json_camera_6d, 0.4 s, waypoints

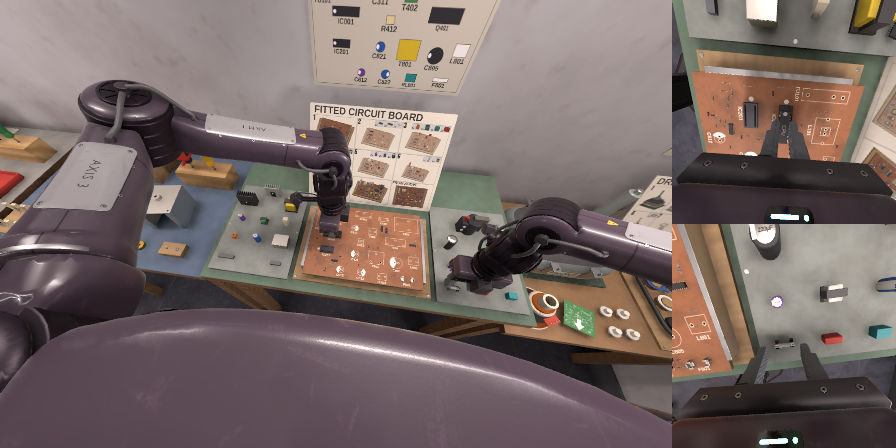R 323 158 587, 0 52 85, 98 17 -11, 46. L -10 18 659, 0 52 85, 15 -84 51, 13. Base. Camera 629, 0 -52 -85
{"right": {"position": [0.323, 0.158, 0.587], "rotation": [0.202, -0.836, 0.510, 0.979, 0.172, -0.106], "gripper": 0.046}, "left": {"position": [-0.010, 0.018, 0.659], "rotation": [-0.989, -0.129, 0.079, 0.151, -0.844, 0.515], "gripper": 0.013}, "base": [0.000, 0.000, 0.000]}

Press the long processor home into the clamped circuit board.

{"right": {"position": [0.323, 0.158, 0.587], "rotation": [0.202, -0.836, 0.510, 0.979, 0.171, -0.107], "gripper": 0.046}, "left": {"position": [-0.011, 0.017, 0.660], "rotation": [-0.989, -0.127, 0.082, 0.151, -0.844, 0.514], "gripper": 0.006}, "base": [0.000, 0.000, 0.000]}
